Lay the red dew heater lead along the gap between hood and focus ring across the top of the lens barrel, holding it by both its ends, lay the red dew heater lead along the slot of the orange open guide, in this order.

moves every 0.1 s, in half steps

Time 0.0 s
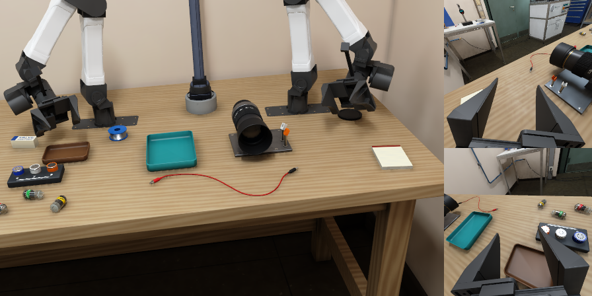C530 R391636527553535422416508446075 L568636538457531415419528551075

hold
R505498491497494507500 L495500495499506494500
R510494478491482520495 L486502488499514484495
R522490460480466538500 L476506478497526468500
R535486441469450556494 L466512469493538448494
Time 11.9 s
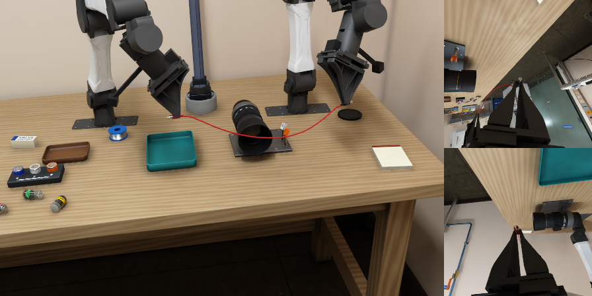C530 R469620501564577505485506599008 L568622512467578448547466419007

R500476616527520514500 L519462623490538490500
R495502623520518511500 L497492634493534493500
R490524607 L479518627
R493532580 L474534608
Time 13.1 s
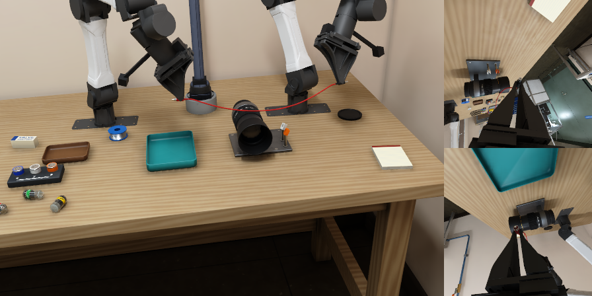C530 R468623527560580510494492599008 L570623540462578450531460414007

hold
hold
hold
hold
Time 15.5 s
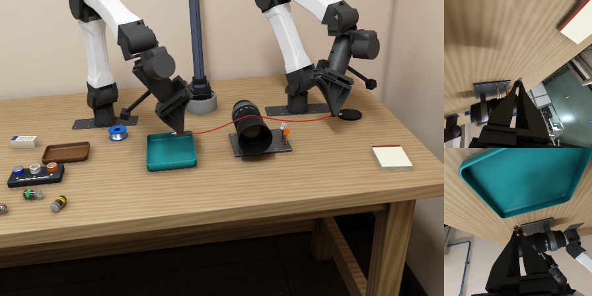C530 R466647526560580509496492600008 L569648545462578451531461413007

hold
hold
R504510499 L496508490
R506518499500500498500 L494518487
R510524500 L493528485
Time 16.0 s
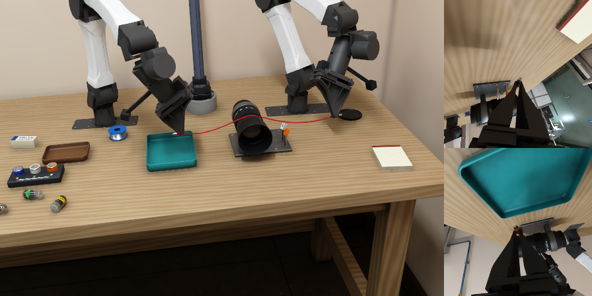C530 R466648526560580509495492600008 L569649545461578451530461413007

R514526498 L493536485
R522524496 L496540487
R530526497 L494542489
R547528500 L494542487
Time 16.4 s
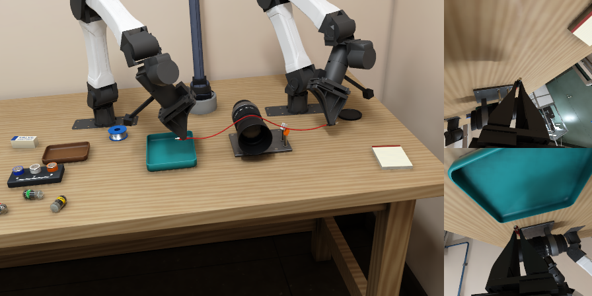C530 R468651527560580510494491599008 L567655544460578452529462412007

R563528503 L496538487
R572530506 L495534483
R572532506 L497530482
R557538502 L499526482
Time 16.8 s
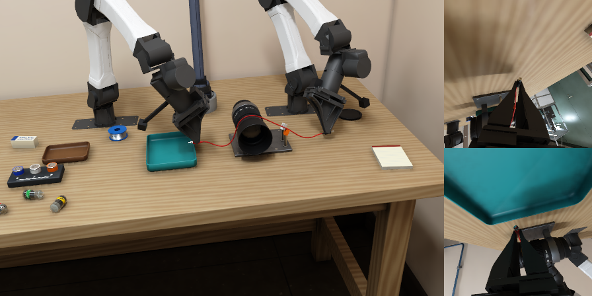C530 R477656530559580512493490599008 L564661543459578452529461412007

R542546499 L503524483
R526550496 L506518485
R515550491 L506514487
R510538488 L506510489
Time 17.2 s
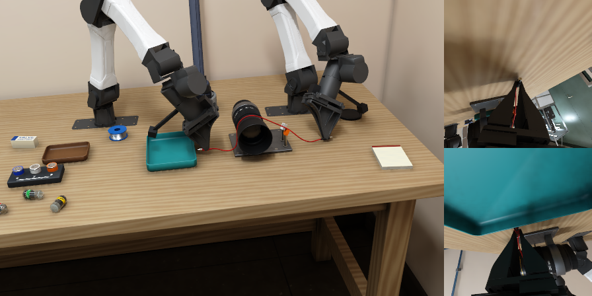C530 R481664532559580511494490599008 L563664542460578451529461413007

R508526488
L505504493
hold
R507506491
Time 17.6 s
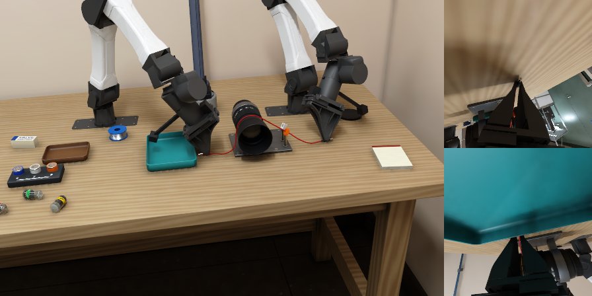C530 R481666531559580511495491599008 L563665541460577451529460413007

hold
hold
R505502491
R505500491496500499505 L504502499502498498510
L504502499502498498505
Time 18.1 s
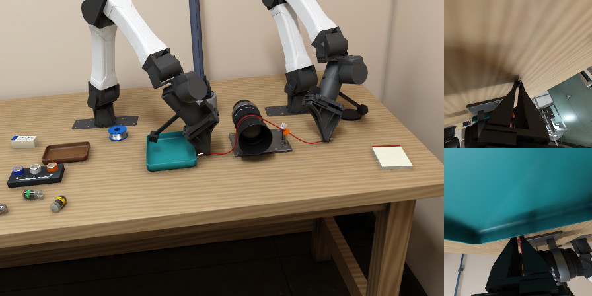C530 R481666531560580510495490599009 L563665541461577450529459414011

hold
hold
hold
hold
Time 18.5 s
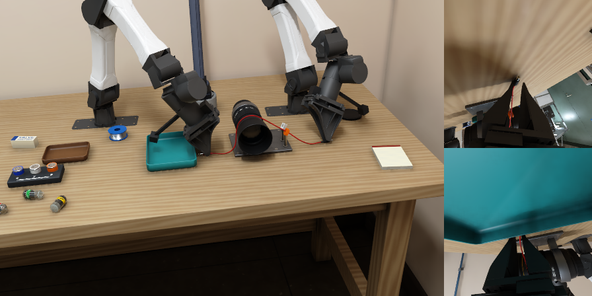C530 R482666531560579510495491599013 L564665540461577450529458414015

hold
hold
hold
hold
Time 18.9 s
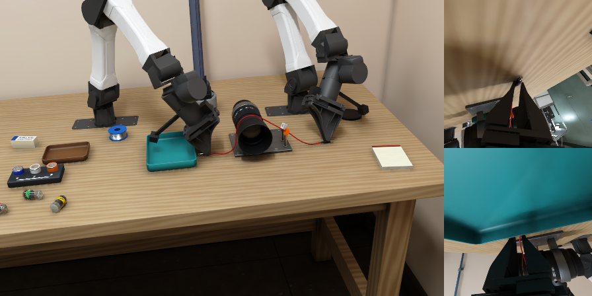C530 R482666531560579510495491599013 L564665540461577450529459414012

R501500496498500498510 L501504506502498502511
R501498496 L501502506
R497494494 L498502514
R489480494 L504490522
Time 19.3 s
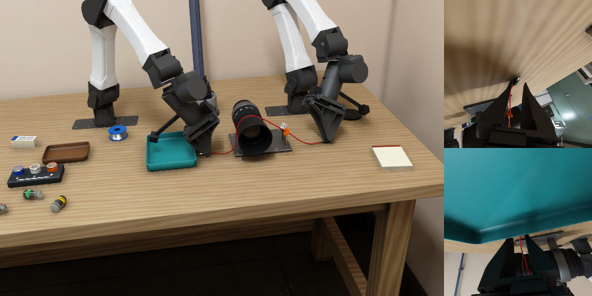C530 R481666531560579510496491600023 L564664539462576448529457415023

R477462494498500500511 L516472532506500501511
R459436495 L527442538508498499500
R443418498500498502511 L532420545510496496511
R432406504 L530410546512494498500
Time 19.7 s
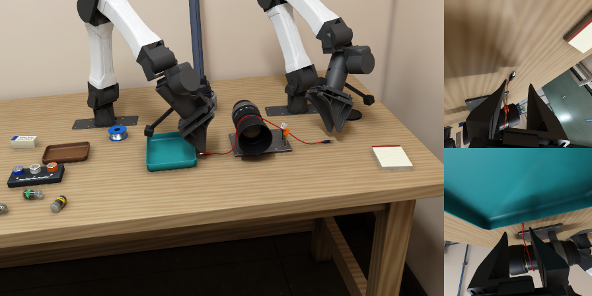C530 R478658528561579506497494600045 L570657541466577447532456416045

R428406508 L528412546516492499500
R438418515 L522428543518492501500
R448436517 L517442538518492501500
R463460519 L508466533
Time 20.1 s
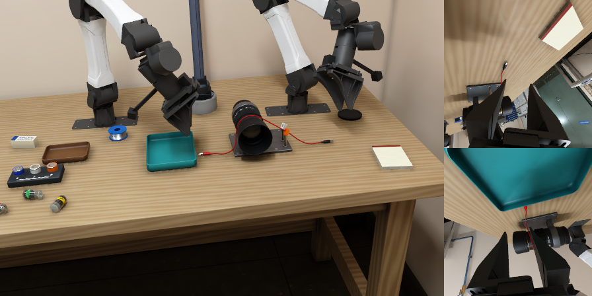C530 R470645526562579505498496600045 L576643545471580447536457417045

hold
L495498519
hold
hold
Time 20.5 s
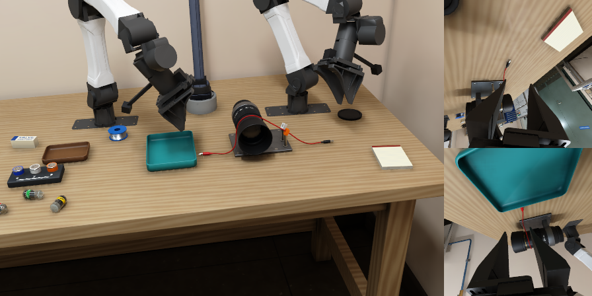C530 R467643527560580508497493600045 L576641547470581450537462416045

hold
L501500504
hold
hold
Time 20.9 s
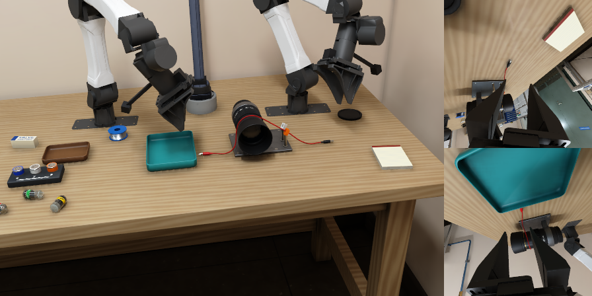C530 R467643528559580508497492600045 L576641548470582450538462415045

hold
hold
hold
hold
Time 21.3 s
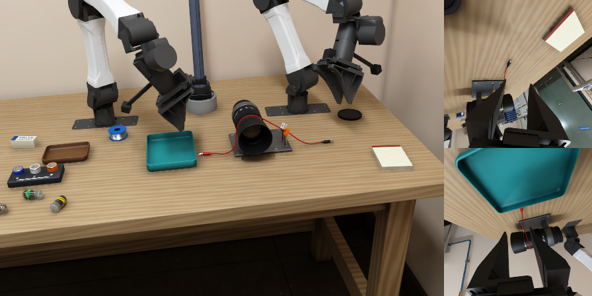C530 R467643528559580508497492600045 L576641548470582450538462415045

done
